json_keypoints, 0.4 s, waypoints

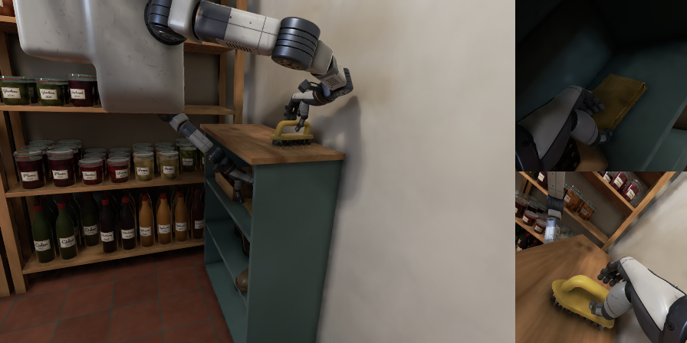R 460 -43 877, -5 42 -91, -10 90 42, 46, tips 15 17 124, 21 77 125, 4 78 125, -12 78 122, -27 80 109. L 371 96 550, 17 -7 -98, -89 41 -18, 39, tips 15 -20 124, 21 -74 125, 4 -74 125, -13 -75 122, -28 -77 109. Camera -22 -865 982, 39 88 -29, 92 -39 6
{"right": {"points": [466.0, -93.3, 985.6, 463.3, -72.3, 863.0, 456.9, -13.0, 891.0], "thumb": [14.9, 16.6, 124.0], "index": [21.0, 77.3, 125.2], "middle": [4.1, 77.7, 125.1], "ring": [-12.4, 78.3, 121.8], "little": [-27.4, 80.0, 109.0]}, "left": {"points": [350.6, 103.4, 668.1, 344.5, 107.6, 544.7, 397.5, 83.4, 555.5], "thumb": [14.6, -19.8, 124.3], "index": [20.8, -74.3, 125.2], "middle": [4.5, -73.9, 124.9], "ring": [-12.5, -74.6, 122.0], "little": [-27.8, -76.9, 109.4]}}

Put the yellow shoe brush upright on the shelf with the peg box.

{"right": {"points": [466.0, -93.3, 983.6, 462.6, -66.5, 863.8, 457.5, -18.9, 886.2], "thumb": [15.0, 22.7, 124.1], "index": [21.0, 68.7, 125.2], "middle": [4.1, 69.1, 125.1], "ring": [-12.4, 69.9, 121.8], "little": [-27.4, 70.6, 109.0]}, "left": {"points": [350.2, 104.8, 664.2, 344.2, 109.1, 540.7, 398.1, 84.6, 551.9], "thumb": [15.5, -18.9, 124.0], "middle": [4.5, -73.8, 125.0], "ring": [-12.5, -75.3, 122.0], "little": [-27.7, -76.7, 109.4]}}
